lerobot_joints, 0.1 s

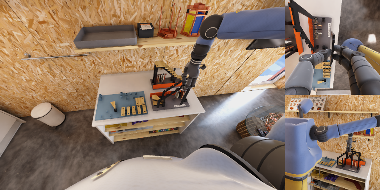R joints 122 62 -124 127 -78 11 -28, 571 -386 323, -5 1 -100, -100 2 5, 0, tips 0 -12 176, 15 10 178, -15 10 178. Torso joints 792. Head -9 52. Camera 130 -20 841, 61 -9 -79, -15 -99 0
{"j1.pos": 121.8, "j2.pos": 62.2, "j3.pos": -123.9, "j4.pos": 127.3, "j5.pos": -78.0, "j6.pos": 10.6, "j7.pos": -27.5, "grip.pos": 0, "thumb_x.pos": 0.0, "thumb_y.pos": -12.1, "thumb_z.pos": 175.8, "index_x.pos": 15.2, "index_y.pos": 10.2, "index_z.pos": 177.6, "middle_x.pos": -15.2, "middle_y.pos": 10.3, "middle_z.pos": 177.7, "t1.pos": 791.9, "pan.pos": -8.5, "tilt.pos": 51.6}

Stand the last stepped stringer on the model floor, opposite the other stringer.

{"j1.pos": 123.2, "j2.pos": 66.5, "j3.pos": -125.2, "j4.pos": 124.8, "j5.pos": -80.9, "j6.pos": 10.1, "j7.pos": -34.3, "grip.pos": 0, "thumb_x.pos": 0.0, "thumb_y.pos": 9.2, "thumb_z.pos": 165.2, "index_x.pos": 15.2, "index_y.pos": -6.6, "index_z.pos": 169.9, "middle_x.pos": -15.2, "middle_y.pos": -6.6, "middle_z.pos": 169.8, "t1.pos": 792.0, "pan.pos": -8.5, "tilt.pos": 51.5}
